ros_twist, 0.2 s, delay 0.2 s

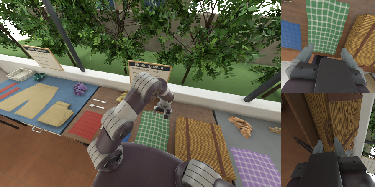R 115 -424 127, 74 -1 -68, 68 -4 74, 40. L 411 -42 303, 0 0 -100, 0 -100 0, 94. Base. Head 15 48. Camera 16 17 958, 65 17 -74, 26 -97 0

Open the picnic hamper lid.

right_twist: {linear: {x: -0.002, y: 0.004, z: -0.001}, angular: {x: 0.00, y: 0.00, z: 0.00}}
right_gripper: {position: 0.040}
left_twist: {linear: {x: 0.000, y: 0.000, z: 0.000}, angular: {x: 0.00, y: 0.00, z: 0.00}}
left_gripper: {position: 0.094}
cmd_vel: {linear: {x: 0.000, y: 0.000}, angular: {z: 0.00}}
head: {pan: 0.00, tilt: 0.00}
